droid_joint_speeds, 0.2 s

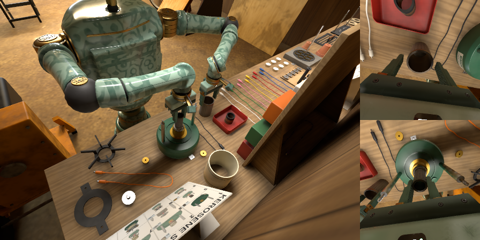R joints 102 4 -94 88 -116 104 52, 422 50 179, 0 0 -100, -1 -100 0, 32. L joints 88 67 -94 127 -130 100 30, 366 283 103, 1 0 -100, 0 -100 0, 82. Torso joints 379. Base. Camera 782 -257 746, -47 41 -78, 60 80 6

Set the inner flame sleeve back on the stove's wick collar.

[-0.02, -0.02, -0.01, -0.04, -0.01, -0.01, -0.01, 0.80, 0.00, 0.00, 0.00, 0.00, 0.00, 0.00, 0.00, 0.25, 0.000, 0.000, 0.000, 0.00]
